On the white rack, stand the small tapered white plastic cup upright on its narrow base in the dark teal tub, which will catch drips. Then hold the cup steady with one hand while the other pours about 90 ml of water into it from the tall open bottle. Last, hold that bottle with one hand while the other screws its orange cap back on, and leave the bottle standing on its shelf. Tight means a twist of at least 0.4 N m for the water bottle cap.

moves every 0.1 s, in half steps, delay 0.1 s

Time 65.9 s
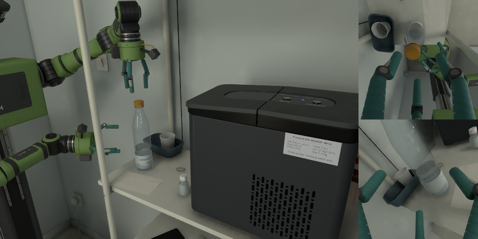C521 R442607474599506511511500401102e347603409 L462555470500600501488501401061e433521528

hold
hold
hold
hold
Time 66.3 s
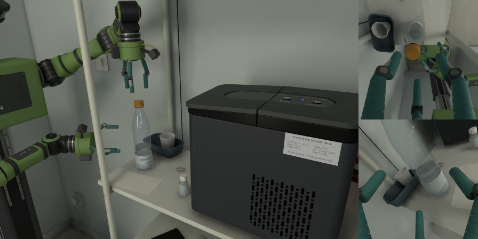C521 R442607474599506511511500401102e347603409 L462555470500600501488501401061e433521528

hold
hold
hold
hold
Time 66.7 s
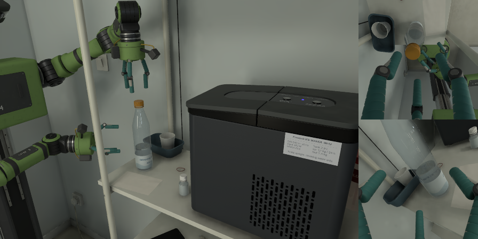C521 R442607474599506511511501401102e347603409 L462555470500600501488501401061e433521528

done
